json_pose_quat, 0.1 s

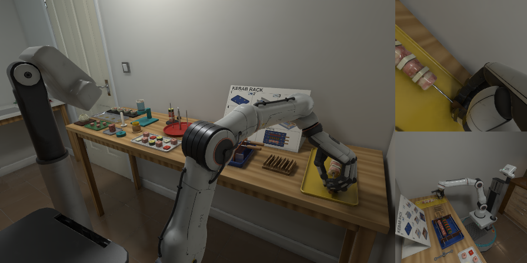R 551 -313 29, -14 1 -99, 1 -100 -1, 8, tips 24 56 174, 32 86 180, 5 86 180, -16 65 163, -29 59 138. Base. Camera -237 -270 529, 79 49 -38, 50 -86 -7
{"arm": {"position": [0.551, -0.313, 0.029], "rotation": [0.004, -0.998, -0.004, 0.069], "gripper": 0.008, "thumb": [0.024, 0.056, 0.174], "index": [0.032, 0.086, 0.180], "middle": [0.005, 0.086, 0.180], "ring": [-0.016, 0.065, 0.163], "little": [-0.029, 0.059, 0.138]}, "base": [0.000, 0.000, 0.000]}

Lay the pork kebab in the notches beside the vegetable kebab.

{"arm": {"position": [0.551, -0.313, 0.035], "rotation": [0.004, -0.998, -0.004, 0.070], "gripper": 0.000, "thumb": [0.028, 0.088, 0.159], "index": [0.030, 0.067, 0.174], "middle": [0.005, 0.073, 0.175], "ring": [-0.016, 0.064, 0.162], "little": [-0.030, 0.059, 0.138]}}
